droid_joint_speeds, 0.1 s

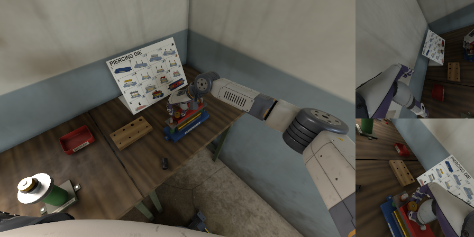R joints 71 13 -82 71 88 -52 -29, 584 87 988, 2 2 -100, 17 98 2, 23, tips 14 27 124, 24 64 125, 6 64 125, -10 40 66, -22 39 59. L joints -1 86 58 103 92 -110 11, 358 516 1379, 0 0 -100, -100 0 0, 96, tips 15 12 123, 21 -106 124, 4 -106 125, -13 -107 122, -28 -104 102. Torso joints 812. Base. Head 9 51. Camera 126 13 1519, 63 10 -77, 16 -99 0

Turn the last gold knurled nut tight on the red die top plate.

[-0.26, 0.10, 0.20, 0.61, -1.79, -0.12, 2.47, 0.93, 0.000, 0.000, 0.000, 0.000, 0.000, 0.000, 0.000, 0.000, 0.000, 0.000, 0.000, 0.000, 0.000, 0.000, 0.000, 0.00, -0.01, 0.00, 0.00, -0.01, 0.00, -0.01, 0.00, 0.000, 0.000, 0.000, 0.000, 0.000, 0.000, 0.000, 0.000, 0.000, 0.000, 0.000, 0.000, 0.000, 0.000, 0.000, 0.001, 0.000, 0.000, 0.00, 0.00, 0.00]
